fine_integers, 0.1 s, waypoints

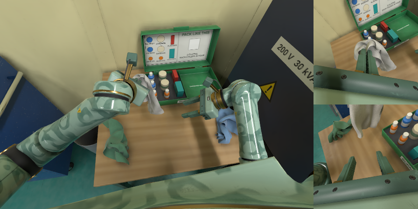R 388 -191 169, 28 69 -67, 93 -37 0, 51. L 459 -14 290, 75 -28 -60, -56 -75 -35, 3. Base. Head -11 56. Camera 111 -14 660, 55 -11 -83, -20 -98 0
38787,-19070,16877,-20799,-14044,-9298,5111,45868,-1445,29004,-25554,10852,-13797,250,0,0,0,-1993,9804

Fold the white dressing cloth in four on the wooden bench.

38892,-19093,16989,-20977,-13932,-9311,5111,45990,-1467,28902,-25615,10316,-13711,0,-6,13,6,-1821,9784
